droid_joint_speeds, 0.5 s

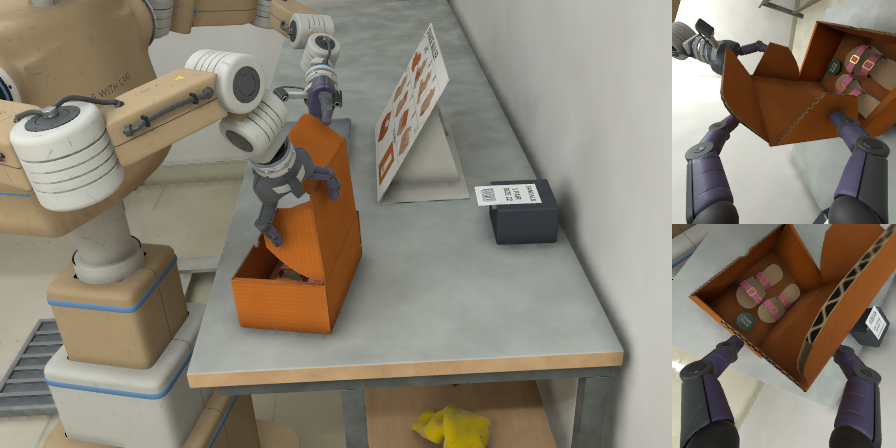R joints 93 29 -85 94 -67 13 111, 430 -78 201, 3 51 -86, 66 63 40, 93, tips 0 -56 146, 0 54 147. L joints 71 61 -82 116 -23 14 80, 409 111 234, 24 -90 -38, -27 31 -91, 108, tips 0 63 146, 0 -62 147. Torso joints 517. Base. Camera 761 -977 726, -26 83 -49, 96 25 -8

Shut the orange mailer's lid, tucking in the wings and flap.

[-0.20, 0.30, -0.01, 0.61, 0.38, -0.41, -0.15, 0.27, 0.000, 0.003, 0.000, 0.000, 0.000, 0.000, -0.12, 0.02, -0.19, -0.02, 0.23, 0.25, -0.72, 0.15, 0.000, 0.000, 0.000, 0.000, 0.000, 0.000, 0.000, 0.000, 0.000, 0.000]
